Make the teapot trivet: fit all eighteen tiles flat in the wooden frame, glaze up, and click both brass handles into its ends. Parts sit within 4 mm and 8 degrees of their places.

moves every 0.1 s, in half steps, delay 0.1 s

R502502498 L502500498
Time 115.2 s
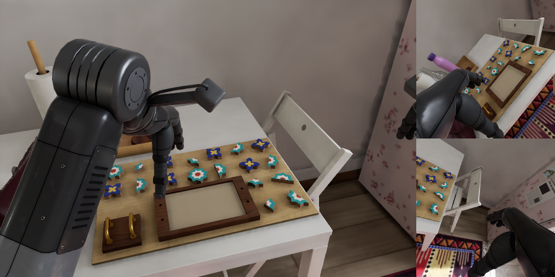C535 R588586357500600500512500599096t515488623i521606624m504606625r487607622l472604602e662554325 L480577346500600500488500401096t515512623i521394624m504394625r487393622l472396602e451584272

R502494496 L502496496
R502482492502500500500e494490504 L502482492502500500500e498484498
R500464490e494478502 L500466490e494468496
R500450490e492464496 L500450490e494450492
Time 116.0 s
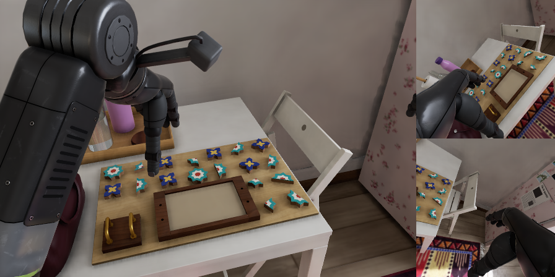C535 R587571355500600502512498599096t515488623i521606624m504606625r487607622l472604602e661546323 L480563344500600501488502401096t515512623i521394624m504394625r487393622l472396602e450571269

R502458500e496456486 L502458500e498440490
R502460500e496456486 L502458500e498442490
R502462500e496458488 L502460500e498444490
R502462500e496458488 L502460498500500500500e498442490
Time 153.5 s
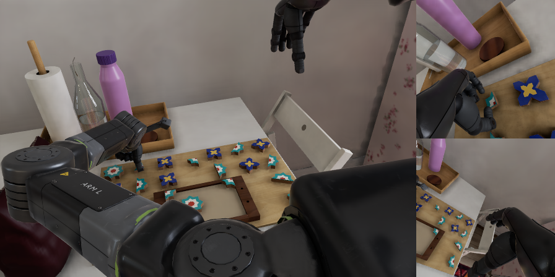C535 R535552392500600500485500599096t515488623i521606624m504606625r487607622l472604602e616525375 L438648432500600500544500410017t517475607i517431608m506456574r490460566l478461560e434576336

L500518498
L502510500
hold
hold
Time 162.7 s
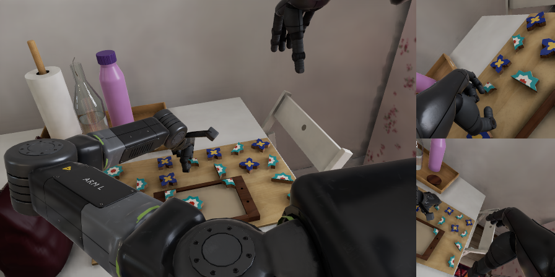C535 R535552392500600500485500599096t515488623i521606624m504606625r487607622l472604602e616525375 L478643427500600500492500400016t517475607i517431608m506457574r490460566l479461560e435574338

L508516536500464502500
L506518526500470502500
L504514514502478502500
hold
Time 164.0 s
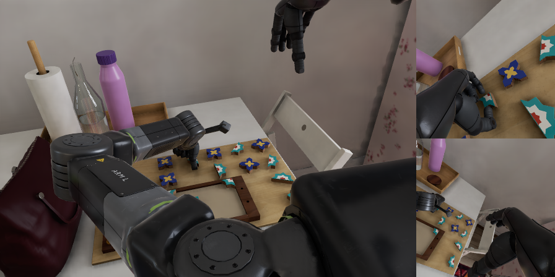C535 R535552392500600500485500599096t515488623i521606624m504606625r487607622l472604602e615525375 L479651436500600500522500402016t517475607i517431608m506457574r490460566l479461560e444579348

hold
hold
Lt500495500i501505500
hold
Li500505500
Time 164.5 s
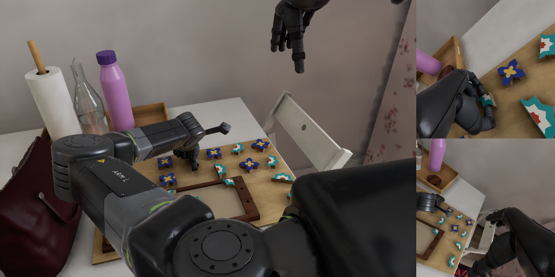C535 R535552392500600500485500599096t515488623i521606624m504606625r487607622l472604602e615525375 L480651436500600500522500402013t517473607i517434608m506457574r490460566l479461560e444579348

Li500505500
Lt500503499i500501499
Lt500501499i500503498m500500499r500500499l500500499
Lt500497498i501504497m500500497r500500497l501500497
Li501505498
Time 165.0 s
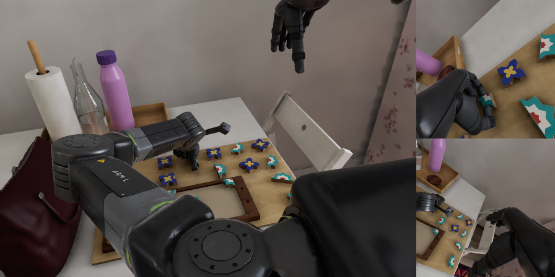C535 R535552392500600500485500599096t515488623i521606624m504606625r487607622l472604602e615525375 L479651436500600500522500402010t517472606i518438607m506457573r490460565l478461559e444579348

L502496500t501495498i501505498m500500497r500500497l501499497
L502486500i501506498m500500497r500500497
L502476498500502500500t500496499m500500497r500500497l500500498
L504468494500508500500m500500497r500500497l500500498
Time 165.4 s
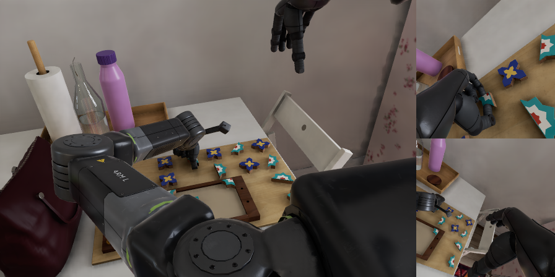C535 R535552392500600500485500599096t515488623i521606624m504606625r487607622l472604602e615525375 L480650436500600500522500402008t518470606i518437608m507457569r490460561l479460555e444578347

L508464486500518500500m500500497r500500497l500500498
L514460476500528500500
L524468464500536500500m500500497r500499498l500499498
L530480454500540500500e474480474
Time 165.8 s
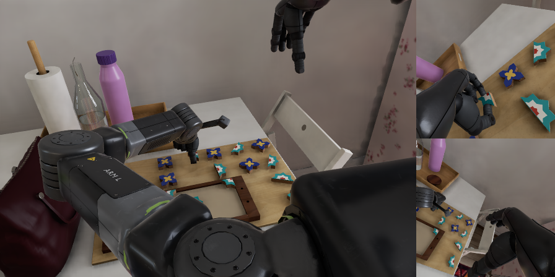C535 R535552392500600500485500599096t515488623i521606624m504606625r487607622l472604602e615525375 L481643434500600500510500401008t518470607i518437608m507456566r490460559l479460553e441575345

L536494446500542500500e476484474
L536500444498542500500m500499498r499499499l500499499
L536500444498542500500
L536502444500542500500
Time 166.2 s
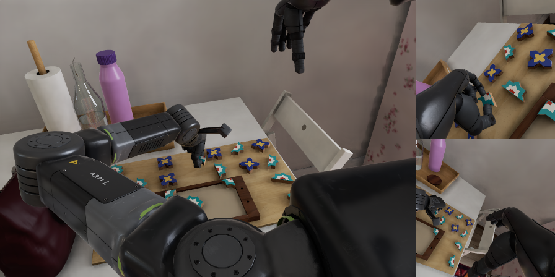C535 R535552392500600500485500599096t515488623i521606624m504606625r487607622l472604602e615525375 L488641423499600500479500402009t518470607i518437608m507456563r490459557l478458551e435572338

L536502442500542498500i501507497m500499500r500498499
L536502442498540498500
L536500444498540500500
L536502446500540500500e492490488
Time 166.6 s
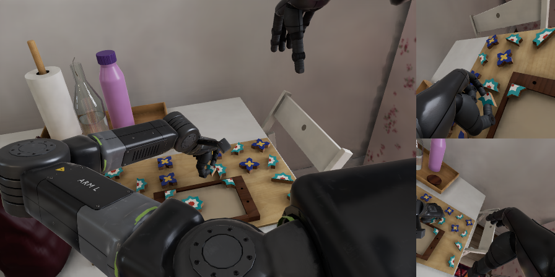C535 R535552392500600500485500599096t515488623i521606624m504606625r487607622l472604602e616525375 L495641411500600500452500412009t518470607i518437608m507455563r490457556l478458551e432572334

L536502444500542500500
L536500444500542500500
L536500444500540500500
L536500444498540500500
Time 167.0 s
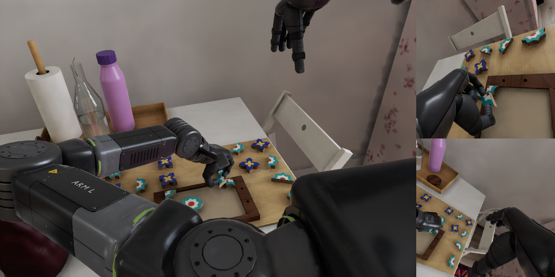C535 R535552392500600500485500599096t515488623i521606624m504606625r487607622l472604602e616525375 L501641402499600500431500427009t518470607i518437608m507455563r490457556l478458551e431571332

L534502444498540500500
L536502444498542500500
L534504448500542498500
L530508454500542498500
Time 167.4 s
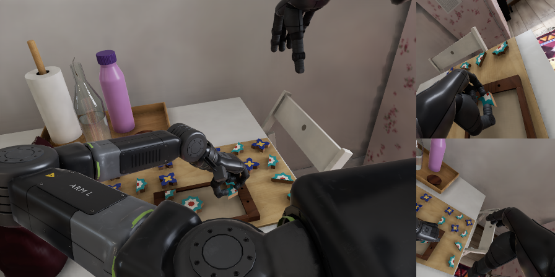C535 R535552392500600500485500599096t515488623i521606624m504606625r487607622l472604602e616525375 L509641389499600500412499453009t518470607i518437608m507455563r490457556l478458551e430573331

L522514464500538500500
L518516474500532500500e508504512
L510512486500522500500
hold
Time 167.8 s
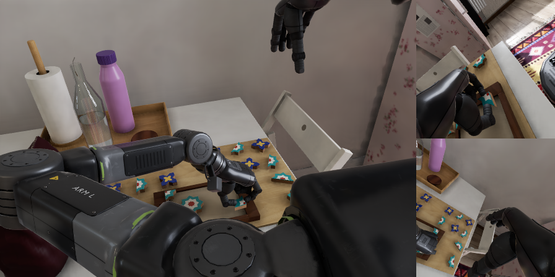C535 R535552392500600500485500599096t515488623i521606624m504606625r487607622l472604602e615525375 L513643383500600500403500476009t518470607i518437608m507455563r490457556l478458551e431574333

hold
L502500498
hold
L502502498
L500508500498502500500
L500516500
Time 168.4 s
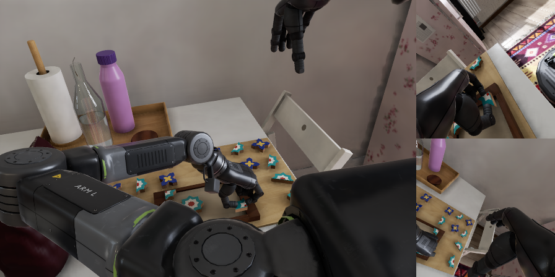C535 R535552392500600500485500599096t515488623i521606624m504606625r487607622l472604602e615525375 L513643383500600500402500478009t518470607i518437608m507455563r490457556l478458551e432574333

L500518500
L500518500
L502516498
L504512498
